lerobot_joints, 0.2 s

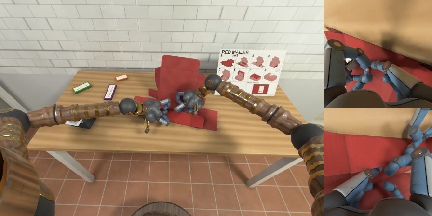R joints 36 66 -90 89 85 -67 4, 711 0 18, -1 49 -87, 71 62 34, 11, tips 0 4 177, 34 0 132, 0 34 132, -34 -1 132. L joints 62 70 -113 118 43 -34 22, 669 90 29, 50 -56 -66, -40 53 -75, 0, tips 0 -17 167, 34 0 132, 0 -34 132, -35 -2 133. Torso joints 267. Base. Camera 106 14 729, 65 11 -75, 17 -99 0
{"right_j1.pos": 35.6, "right_j2.pos": 65.9, "right_j3.pos": -89.7, "right_j4.pos": 88.8, "right_j5.pos": 84.9, "right_j6.pos": -67.1, "right_j7.pos": 4.1, "right_grip.pos": 6, "right_thumb_x.pos": 0.0, "right_thumb_y.pos": 3.8, "right_thumb_z.pos": 177.0, "right_index_x.pos": 34.0, "right_index_y.pos": 0.1, "right_index_z.pos": 132.0, "right_middle_x.pos": 0.2, "right_middle_y.pos": 34.4, "right_middle_z.pos": 132.0, "right_ring_x.pos": -34.0, "right_ring_y.pos": -0.5, "right_ring_z.pos": 131.8, "left_j1.pos": 61.8, "left_j2.pos": 70.5, "left_j3.pos": -112.5, "left_j4.pos": 118.2, "left_j5.pos": 42.9, "left_j6.pos": -34.4, "left_j7.pos": 22.2, "left_grip.pos": 0, "left_thumb_x.pos": 0.0, "left_thumb_y.pos": -16.7, "left_thumb_z.pos": 166.7, "left_index_x.pos": 34.5, "left_index_y.pos": -0.5, "left_index_z.pos": 131.7, "left_middle_x.pos": 0.4, "left_middle_y.pos": -34.2, "left_middle_z.pos": 132.5, "left_ring_x.pos": -34.5, "left_ring_y.pos": -2.2, "left_ring_z.pos": 132.7, "t1.pos": 267.2, "forward.pos": 0.0, "left.pos": 0.0, "turn_left.pos": 0.0}

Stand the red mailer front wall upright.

{"right_j1.pos": 35.3, "right_j2.pos": 65.6, "right_j3.pos": -90.4, "right_j4.pos": 89.1, "right_j5.pos": 84.4, "right_j6.pos": -66.9, "right_j7.pos": 3.4, "right_grip.pos": 21, "right_thumb_x.pos": 0.0, "right_thumb_y.pos": -26.7, "right_thumb_z.pos": 189.1, "right_index_x.pos": 34.2, "right_index_y.pos": 0.0, "right_index_z.pos": 132.2, "right_middle_x.pos": 0.1, "right_middle_y.pos": 33.9, "right_middle_z.pos": 132.2, "right_ring_x.pos": -34.1, "right_ring_y.pos": 5.5, "right_ring_z.pos": 131.6, "left_j1.pos": 59.6, "left_j2.pos": 70.8, "left_j3.pos": -112.7, "left_j4.pos": 115.1, "left_j5.pos": 45.7, "left_j6.pos": -33.9, "left_j7.pos": 22.1, "left_grip.pos": 23, "left_thumb_x.pos": 0.0, "left_thumb_y.pos": 31.3, "left_thumb_z.pos": 189.7, "left_index_x.pos": 34.8, "left_index_y.pos": -0.5, "left_index_z.pos": 132.0, "left_middle_x.pos": 0.5, "left_middle_y.pos": -34.2, "left_middle_z.pos": 132.5, "left_ring_x.pos": -32.6, "left_ring_y.pos": 4.0, "left_ring_z.pos": 133.6, "t1.pos": 265.2, "forward.pos": -0.1, "left.pos": 0.1, "turn_left.pos": 0.0}
